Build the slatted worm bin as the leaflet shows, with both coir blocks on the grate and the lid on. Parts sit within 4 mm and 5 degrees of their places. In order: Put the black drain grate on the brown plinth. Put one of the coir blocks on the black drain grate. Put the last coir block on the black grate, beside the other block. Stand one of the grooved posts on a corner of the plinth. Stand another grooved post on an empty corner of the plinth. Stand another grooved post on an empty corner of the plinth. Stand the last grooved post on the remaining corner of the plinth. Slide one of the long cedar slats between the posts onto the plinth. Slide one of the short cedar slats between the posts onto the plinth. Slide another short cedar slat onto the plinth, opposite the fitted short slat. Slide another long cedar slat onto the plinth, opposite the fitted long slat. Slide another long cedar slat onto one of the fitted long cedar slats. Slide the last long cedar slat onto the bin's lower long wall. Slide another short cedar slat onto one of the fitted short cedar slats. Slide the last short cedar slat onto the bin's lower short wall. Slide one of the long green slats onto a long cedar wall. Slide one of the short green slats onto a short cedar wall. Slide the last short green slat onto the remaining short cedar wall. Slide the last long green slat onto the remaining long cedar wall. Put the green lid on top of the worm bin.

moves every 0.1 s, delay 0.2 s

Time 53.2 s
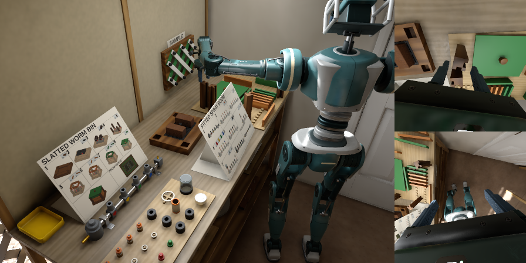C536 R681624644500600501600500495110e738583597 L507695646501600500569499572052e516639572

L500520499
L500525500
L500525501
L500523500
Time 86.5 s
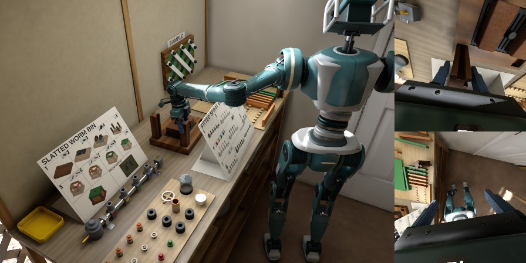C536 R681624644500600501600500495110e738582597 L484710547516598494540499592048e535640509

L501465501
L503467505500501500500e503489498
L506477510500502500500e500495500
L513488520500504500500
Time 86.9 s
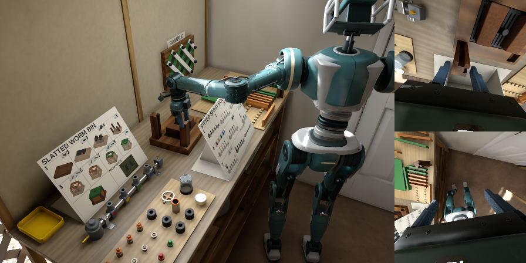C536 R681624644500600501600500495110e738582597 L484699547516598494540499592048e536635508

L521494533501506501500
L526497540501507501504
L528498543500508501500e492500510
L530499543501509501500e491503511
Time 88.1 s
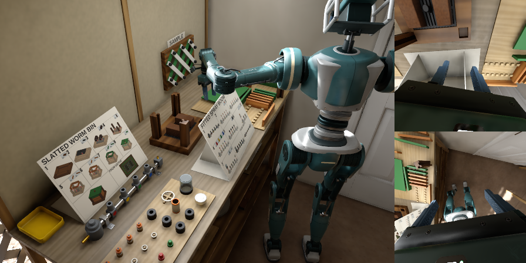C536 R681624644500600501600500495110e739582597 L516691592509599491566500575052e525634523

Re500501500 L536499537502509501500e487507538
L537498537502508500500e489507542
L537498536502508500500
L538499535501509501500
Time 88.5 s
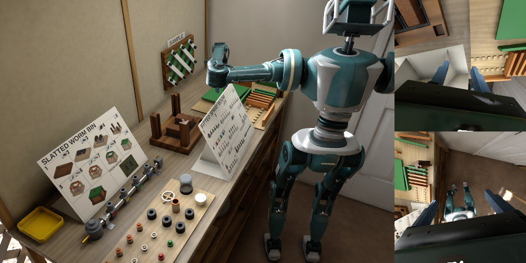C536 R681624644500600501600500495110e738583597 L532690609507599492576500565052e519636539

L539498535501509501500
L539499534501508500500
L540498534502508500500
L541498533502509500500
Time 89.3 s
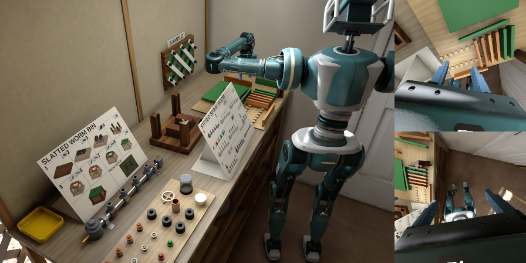C536 R681624644500600501600500495110e739582597 L566689639504600493590500544052e519640583

L543497528502509500500
L544498528502508500500
L544499528502508500500
L546499527502509500500
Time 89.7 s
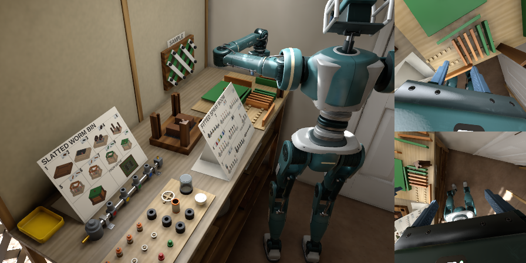C536 R681624644500600501600500495110e738582597 L585688653502600495595500532052e529641604

L546498525502509500500
L545498524502508500500
L546499524502508500500
L543501522501507500500
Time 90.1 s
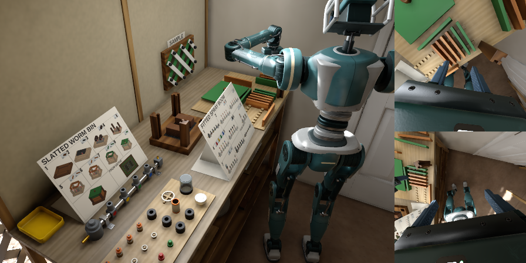C536 R681624644500600501600500495110e738582597 L604687665501600497598500519052e545642621

L536504518501506500500
L525506512501505499500
L513508506
L504510502501501500500
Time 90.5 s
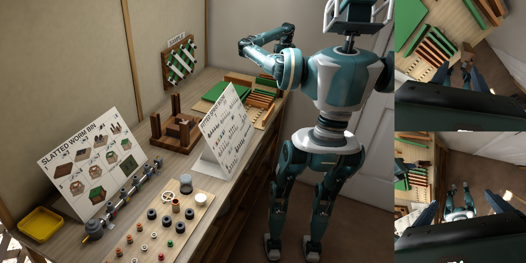C536 R681624644500600501600500495110e738582597 L623688674500600498600500508052e562642631

L501510501
L501509500
L500508500
L499507500
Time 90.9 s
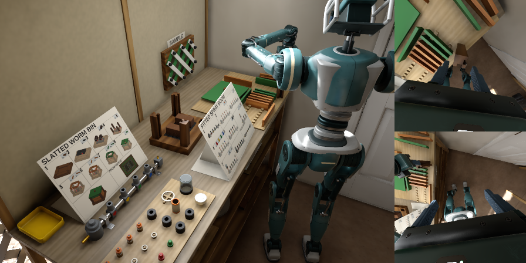C536 R681624644500600501600500495110e738582597 L627691676501600499600499506052e566643633

L499505500
hold
hold
hold
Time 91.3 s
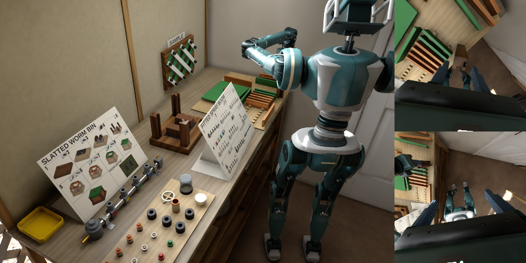C536 R681624644500600501600500495110e739582597 L626694676501600499600499506052e565645632

L500506500
L500512500
L500520500e499505499
L500524500
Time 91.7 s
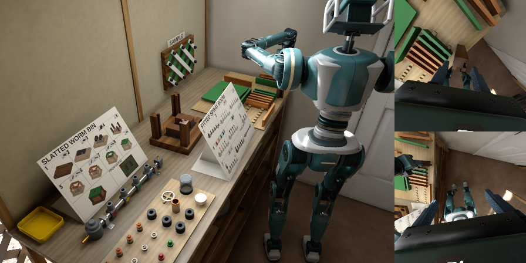C536 R681624644500600501600500495110e739582597 L627696676501600499600499506052e565645632

L500526500
L500524500
L500516501
L500509500
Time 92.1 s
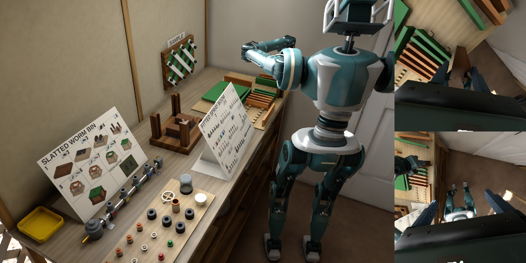C536 R681624644500600501600500495110e738582597 L627707676501600499600499506052e565649632

hold
hold
hold
L500500501501500500460
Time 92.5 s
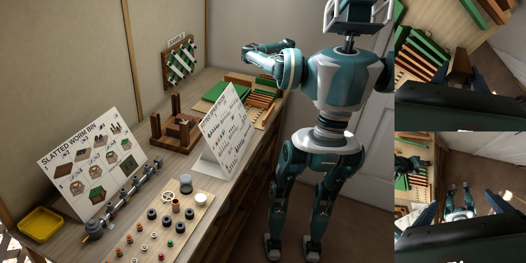C536 R681624644500600501600500495110e738582597 L627710676501600499600499506052e566651632

L500500500500500500460
L500500500500500500460
L500500500500500500461
hold
hold
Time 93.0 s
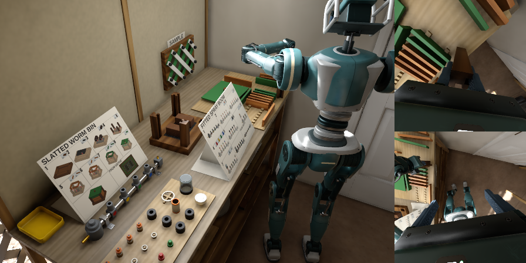C536 R681624644500600501600500495110e738582597 L627710676501600499600499506036e566651632

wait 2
L500490500
L500478500
L500468500
L498466499
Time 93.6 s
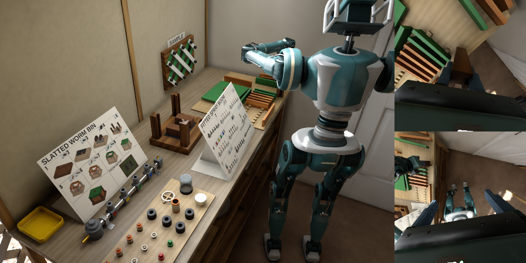C536 R681624644500600501600500495110e738583597 L627707676501600499600499506036e566650632

L493472498500503500500
L487483495500506500500
L475491490500511500500
L465495486500515500500
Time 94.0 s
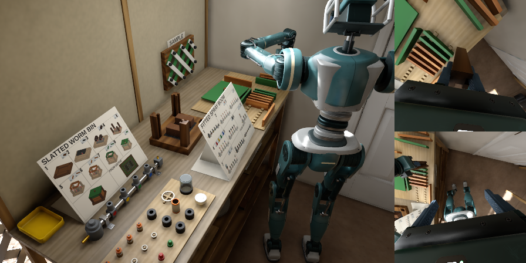C536 R681624644500600501600500495110e738582597 L624695675501600500600499503036e564644632

L460498483499517500500
L460499482499517500500
L460499482500517500500
L460498481500518500500
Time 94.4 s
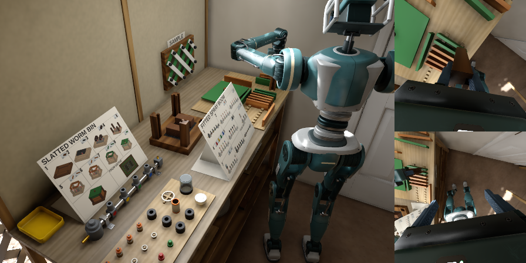C536 R680624644500600501600500495110e738583597 L609693669501600500598499480036e551643625

L460498481499518500500
L460499480499518501500
L461499480500517501500
L462498480500517500500
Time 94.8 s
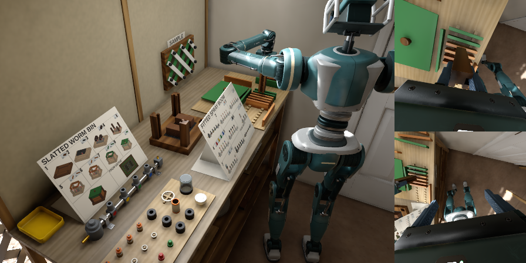C536 R681624644500600501600500495110e739583597 L592692660501600500589499454036e536643613

L462498479499518500500
L462499478499518500500
L462499478500517500500
L462498477500517500500
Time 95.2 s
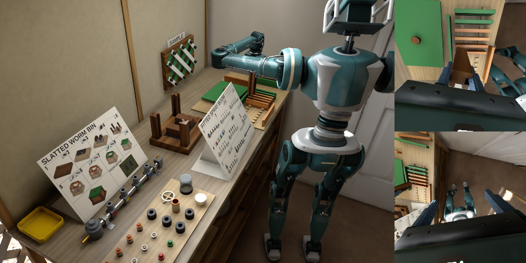C536 R681624644500600501600500495110e739583597 L575692651501600500574499432036e525642598

L463498477500518500500
L464499477500518500500
L464499476500518500500
L464498475500518501500
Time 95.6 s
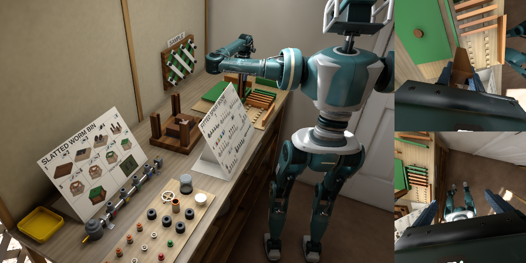C536 R681624644500600501600500495110e739583597 L558691641501600500553500415036e518640580

L464498474499518501500
L465499474499517500500
L465499474500517500500e501496462
L465500474500518500500e503498463
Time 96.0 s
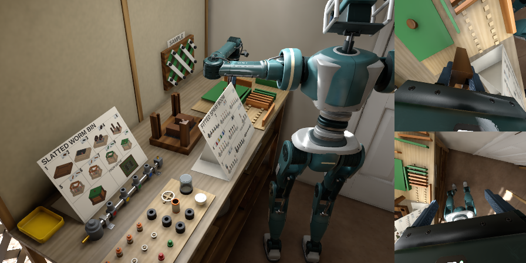C536 R681624644500600501600500495110e739583597 L543691630500600500529500404036e516638562

L465500473500518500500e505498464
L466500472500518501500e507497467
L466500471500518501500e508498468
L467500471500518500500
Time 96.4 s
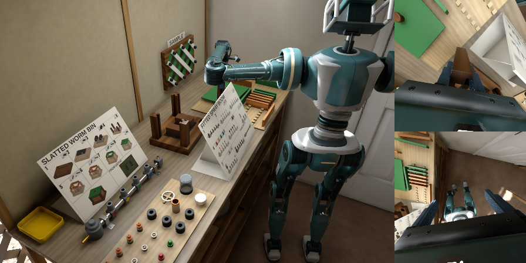C536 R681624644500600501600500495110e739582597 L528691618501600501503501400036e517636545

L467500471500518500500
L468501471499517500500
L472504474499515500500
L478507479500512501500
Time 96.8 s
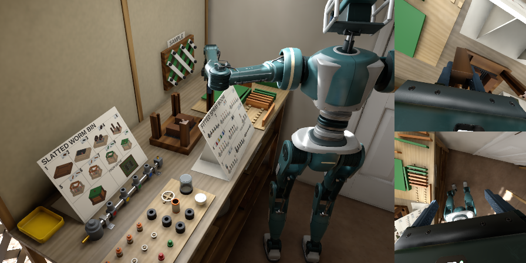C536 R681624644500600501600500495110e739582597 L513691605500600501476501403036e521635531

L486508487500508501500e504502492
L494508494e501504498
L499509499500501500500
L500509500
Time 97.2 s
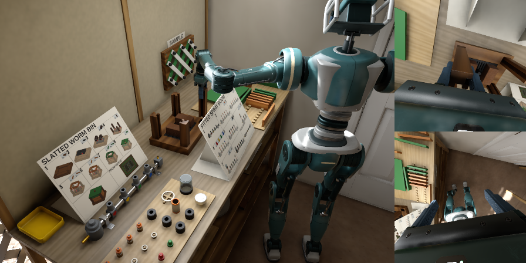C536 R681624643500600501600500494110e739582597 L505694597500600500461501408036e524635525

L500508500
L500507500
L500505500
L500503500
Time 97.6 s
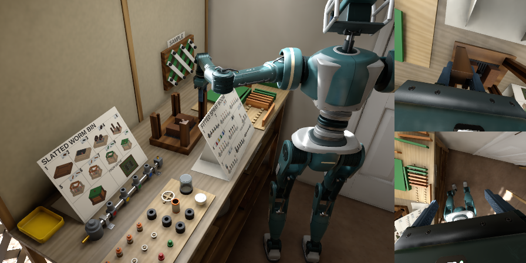C536 R681624644500600501600500495110e739582597 L505698597500600501461501408036e524635525

hold
hold
hold
L500501500
L500503500500501500500
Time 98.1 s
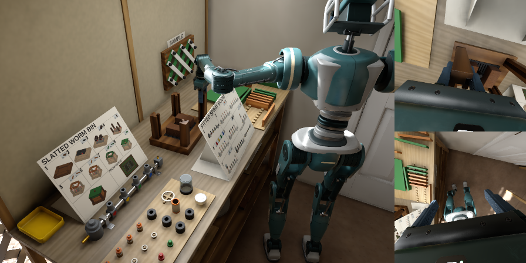C536 R681624644500600501600500495110e739582597 L505699597500600501461501408036e524635525

L500505501
L500505501
L500504500
L500504500
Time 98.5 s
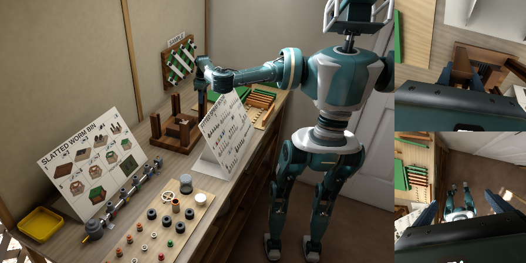C536 R681624644500600501600500495110e739582597 L505701597500600501460501408036e524635525

L500505500
L500505500
L500504500
L500504500
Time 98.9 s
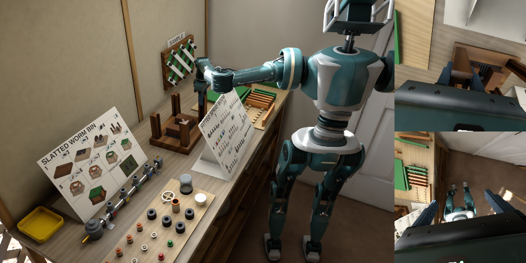C536 R681624644500600501600500495110e739582597 L505703597500600501460501408036e524635525

L500504500
L500505500
L500505500
L500504500
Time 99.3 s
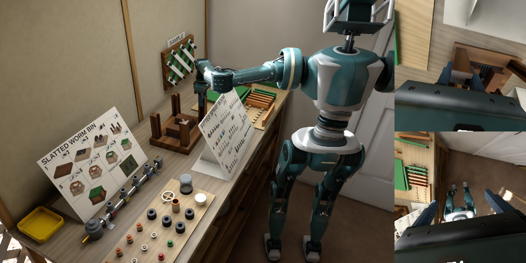C536 R681624644500600501600500495110e739582597 L505705597500600501460501408036e524635526

L500504500
L500505500e500505499
L500505500e500503500
L500504500e500502499
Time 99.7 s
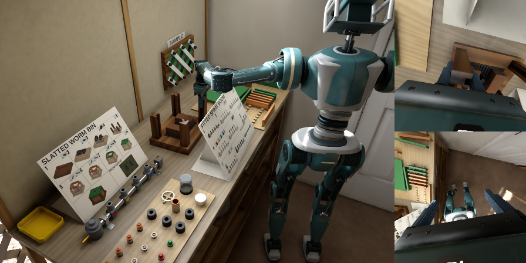C536 R681624644500600501600500495110e739582597 L505707597500600501460501408036e524635526

L500504500e500501500
L500504500
L500504500
hold
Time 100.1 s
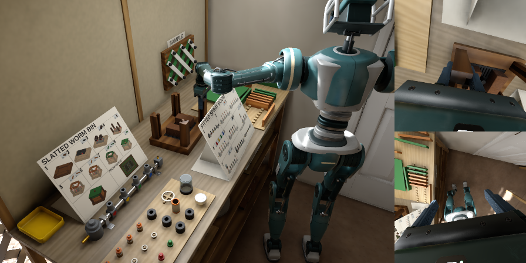C536 R681624644500600501600500495110e739582597 L505710597500600501460501408036e523637526

hold
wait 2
Le500509498
Le502517497
Le502519497
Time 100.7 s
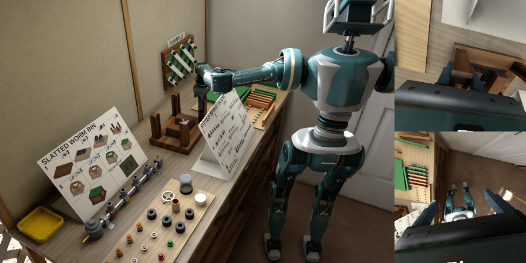C536 R681624644500600501600500495110e738583597 L505710597500600501460501408036e523637527

Le502518498
hold
hold
L500500500
